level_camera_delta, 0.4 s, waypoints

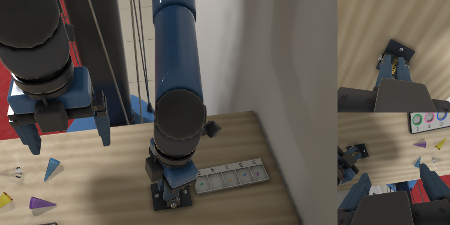R -148 411 290, 0 100 0, -99 0 -15, 94. L 0 600 302, -8 100 -4, -44 0 90, 12. Camera 1445, 0 77 64, 100 0 0

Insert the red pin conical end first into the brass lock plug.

R500500500500500500500 L499499500
